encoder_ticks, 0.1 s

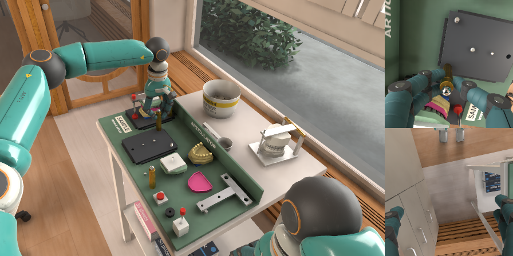R joints 123 51 -73 100 112 -96 -12, 436 -55 1081, 0 0 -100, 0 100 0, 126, tips 0 -75 146, 12 74 147, -12 74 147. L joints 86 95 -71 70 -77 87 -168, 478 582 957, 0 0 -100, -96 -28 0, 10, tips 0 14 145, 12 -13 146, -12 -13 146. Torso joints 438. Camera 238 -143 1553, 35 68 -65, 91 -40 7
3447,2633,1221,3190,3320,951,1911,126,0,-75,146,12,74,147,-12,74,147,3022,3131,1240,2847,1172,3036,141,10,0,14,145,12,-13,146,-12,-13,146,438

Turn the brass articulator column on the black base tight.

3447,2633,1221,3190,3320,951,1911,126,0,-75,146,12,74,147,-12,74,147,3023,3131,1241,2849,1172,3036,228,16,0,17,145,12,-17,146,-12,-17,146,438
